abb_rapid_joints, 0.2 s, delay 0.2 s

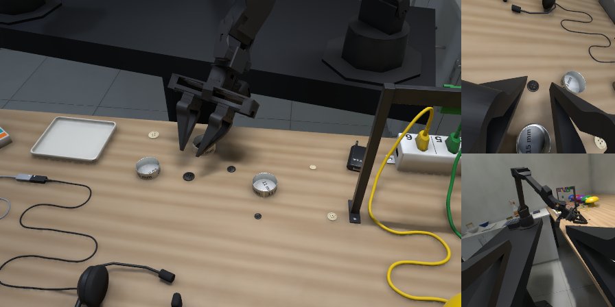R joints 14 4 127 91 85 50, 325 -197 228, -17 99 -4, 99 17 -2, 66. L joints 39 18 120 83 -20 119, 481 224 50, 73 -14 -67, -16 -99 3, 28. Camera 933 457 510, -68 -25 -69, -33 94 -2
T_ROB_R: MoveAbsJ [13.7,4.4,127.0,91.0,85.5,49.5], vmax, fine, tool0;
T_ROB_R: g_MoveTo 66.0;
T_ROB_L: MoveAbsJ [38.6,17.5,120.3,83.1,-20.4,118.9], vmax, fine, tool0;
T_ROB_L: g_MoveTo 28.0;

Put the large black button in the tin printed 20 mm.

T_ROB_L: MoveAbsJ [39.7,20.4,118.7,82.5,-23.0,122.2], vmax, fine, tool0;
